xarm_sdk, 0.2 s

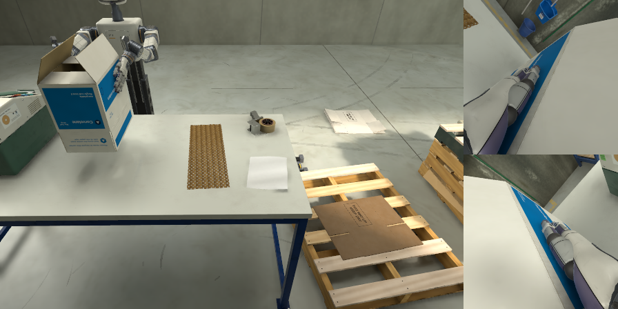R 864 -3 1327, 41 88 -22, 76 -47 -45, 29, tips 53 104 74, 27 143 97, 4 153 102, -17 145 97, -40 124 84. L 866 124 1327, 37 -90 -23, -78 -44 45, 29, tips 53 -105 74, 26 -144 97, 4 -154 102, -18 -145 98, -40 -124 84. Base. Camera 2296 687 1892, -80 4 -60, 5 100 0
right.set_servo_cartesian([864.5, -2.9, 1327.4, -116.4, -59.8, -1.6])
right.set_gripper_position(258)
right.move_thumb(53.0, 104.3, 74.5)
right.move_index(27.0, 143.3, 96.7)
right.move_middle(4.5, 153.5, 101.7)
right.move_ring(-17.3, 144.9, 97.3)
right.move_little(-40.0, 124.0, 84.2)
left.set_servo_cartesian([865.9, 124.4, 1327.0, 116.7, -59.8, -0.9])
left.set_gripper_position(257)
left.move_thumb(52.9, -104.6, 74.3)
left.move_index(26.3, -143.7, 96.5)
left.move_middle(4.0, -153.5, 101.9)
left.move_ring(-17.9, -144.6, 97.6)
left.move_little(-39.9, -124.0, 84.2)
base.move(0.0, 0.0, 0.0)

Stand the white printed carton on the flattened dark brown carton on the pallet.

right.set_servo_cartesian([859.7, 8.9, 1330.1, -114.8, -60.1, -1.1])
right.set_gripper_position(126)
right.move_thumb(53.4, 103.8, 74.8)
right.move_index(28.0, 139.0, 101.2)
right.move_middle(4.4, 148.2, 107.3)
right.move_ring(-17.5, 141.1, 101.8)
right.move_little(-40.0, 124.8, 83.4)
left.set_servo_cartesian([862.5, 114.6, 1329.5, 114.8, -60.2, -1.2])
left.set_gripper_position(227)
left.move_thumb(51.7, -104.6, 74.2)
left.move_index(26.5, -143.4, 94.2)
left.move_middle(5.2, -147.0, 108.3)
left.move_ring(-15.9, -140.5, 101.8)
left.move_little(-40.8, -124.6, 82.7)
base.move(2.0, 39.8, 0.7)
